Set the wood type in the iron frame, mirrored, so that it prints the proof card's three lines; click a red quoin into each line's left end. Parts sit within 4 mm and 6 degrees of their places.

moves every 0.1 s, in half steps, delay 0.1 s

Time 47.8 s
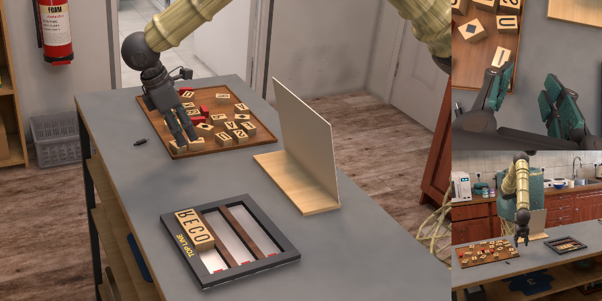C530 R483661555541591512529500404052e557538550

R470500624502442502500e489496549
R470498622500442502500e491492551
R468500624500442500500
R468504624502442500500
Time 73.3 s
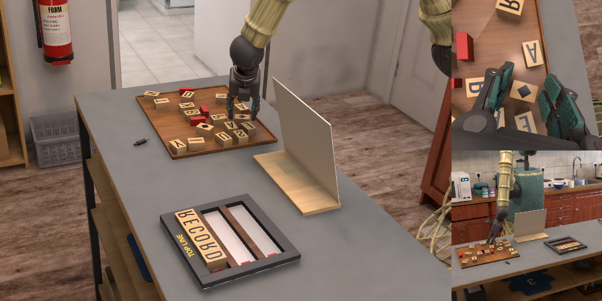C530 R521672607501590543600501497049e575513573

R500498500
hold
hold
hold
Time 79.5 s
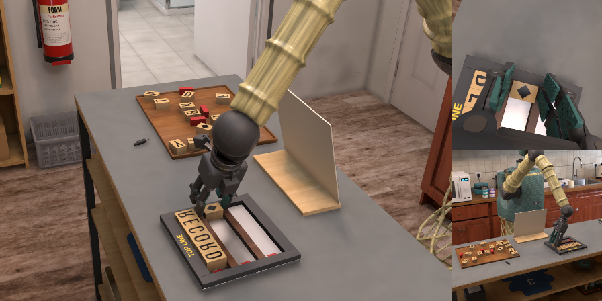C530 R502671495481591538590501544050e578530523

hold
hold
hold
hold
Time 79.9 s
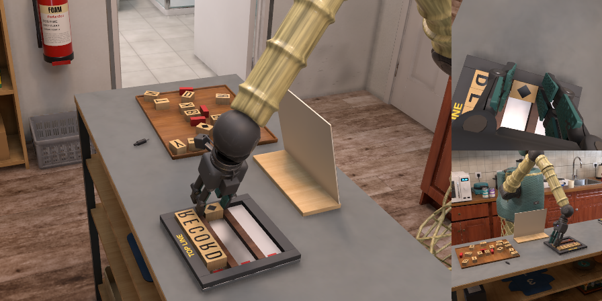C530 R502671495481590538590501544045e578530522

hold
hold
R500486500
R500472502
R502462516500506500500e506478523
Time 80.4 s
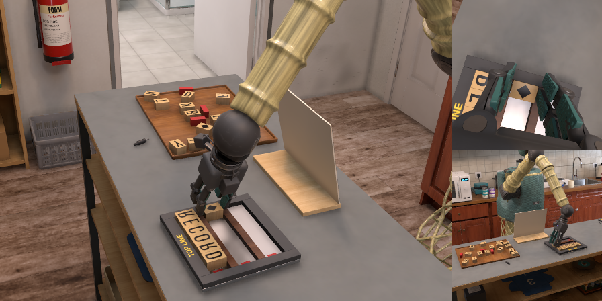C530 R502670495481590538590501544045e579530523

R505464534500514500507e505476530
R506472562500526500500
R506480584500536500500
R510490603500542500500
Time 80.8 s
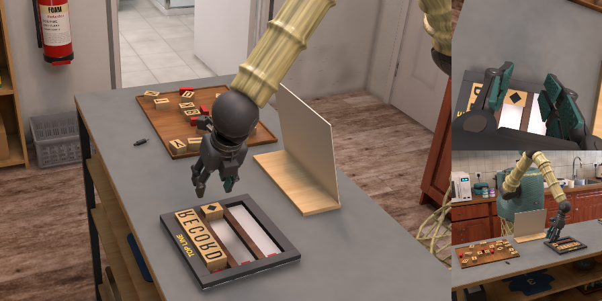C530 R503663503484590540594501534052e580524529

R513496613500546500500
R518500617502550498500
R519500615502550498500
R521500612500550500500
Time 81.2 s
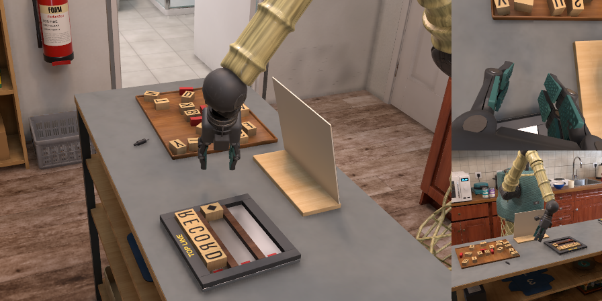C530 R506662526499591542600501501052e579520538

R525498612500550500500
R529498612502548500500
R531498609502548500500
R535500607500550498500
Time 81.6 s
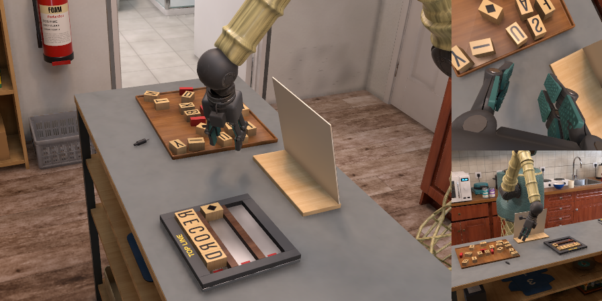C530 R511661551514591540593501464052e577517550

R535500607500550498500
R537502607502548500500
R540504603502548500500
R537508591500544500500
